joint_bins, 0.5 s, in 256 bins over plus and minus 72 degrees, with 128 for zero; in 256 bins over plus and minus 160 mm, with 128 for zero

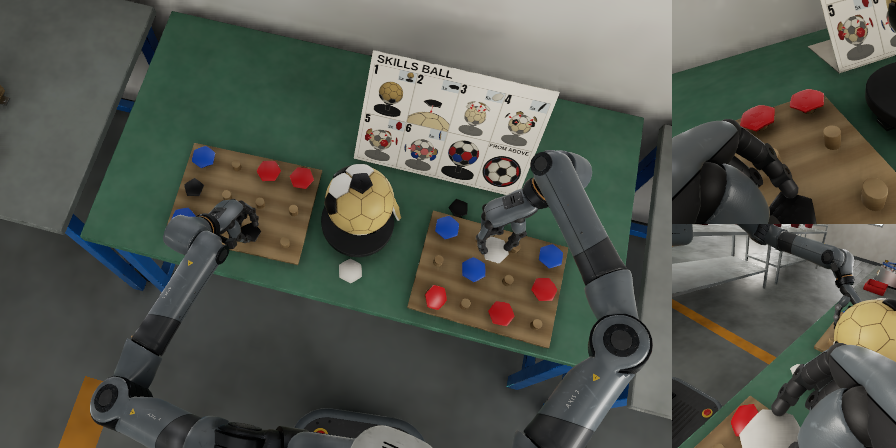R joints 90 56 -90 64 148 -93 -67, 561 -209 991, -41 -5 -91, -13 99 0, 20, tips 16 22 123, 26 72 125, 6 45 65, -13 43 58. L joints 8 63 -15 103 72 -52 22, 569 339 838, -8 -38 -92, -100 6 6, 12, tips 16 -27 123, 25 -65 125, 6 -45 63, -14 -42 56. Torso joints 626. Base. Camera 103 66 2334, 32 5 -95, 14 -99 0

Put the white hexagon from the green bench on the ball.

128 128 128 128 128 128 128 13 128 128 128 128 128 128 128 128 128 128 128 128 128 127 127 127 128 129 127 1 128 128 128 128 128 128 128 128 128 128 128 128 128 128 128 128
